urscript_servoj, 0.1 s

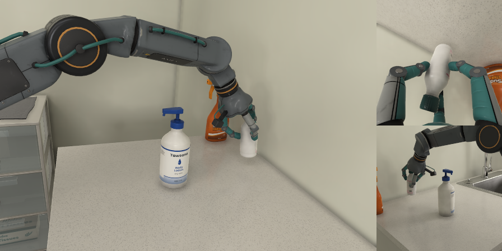R joints 81 57 44 -21 53 -92, 163 -797 114, 0 -56 -83, 100 0 0, 43, tips 0 -30 146, 25 14 146, -25 15 145. Torso joints 509. Camera -446 -349 407, 86 -36 -37, -36 -93 8
servoj([1.4137, 0.9978, 0.7600, -0.3724, 0.9304, -1.5978])
rq_move(179)
set_thumb([0.000, -0.030, 0.146])
set_index([0.025, 0.014, 0.146])
set_middle([-0.025, 0.015, 0.145])
set_torso([0.509])

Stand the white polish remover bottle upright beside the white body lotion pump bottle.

servoj([1.4194, 0.9854, 0.7827, -0.3642, 0.9232, -1.6030])
rq_move(205)
set_thumb([0.000, -0.009, 0.138])
set_index([0.001, 0.001, 0.133])
set_middle([-0.002, 0.000, 0.133])
